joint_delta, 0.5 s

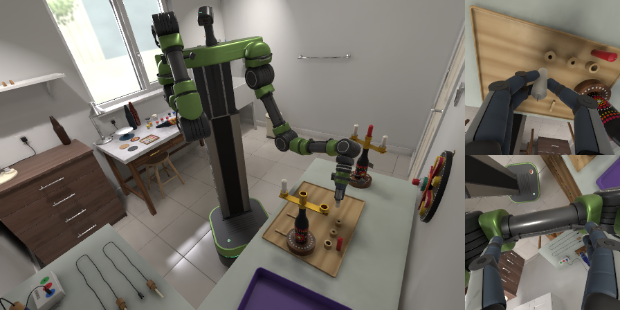R joints -5 78 127 -3 115 2, 276 -198 1448, 0 0 -100, 100 0 0, 126, tips 0 -75 146, 12 74 147, -12 74 147. L joints 21 24 86 36 -91 120, 621 354 914, 0 0 -100, 69 -73 0, 8, tips 0 13 144, 12 -13 146, -12 -11 146. Torso joints 643. Base. Camera 1209 -219 1662, -83 17 -53, 28 95 -13

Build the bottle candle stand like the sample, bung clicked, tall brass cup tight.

R500500500500499500500 L416589557473424647492t500479490i500518492m500518492 B500500500
